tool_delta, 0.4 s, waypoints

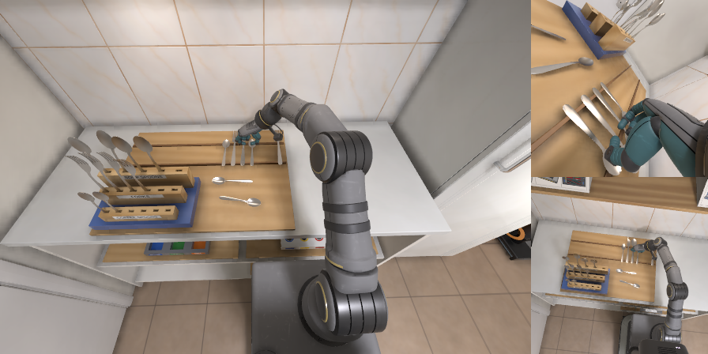R -64 545 558, -6 99 14, -100 -6 -1, 7, tips 15 25 90, 15 53 92, 5 37 62. Base. Head -2 53. Camera 594, 0 80 60, 100 0 0

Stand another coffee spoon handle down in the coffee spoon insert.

R500488526499513499500t500500500i500500500m500500500
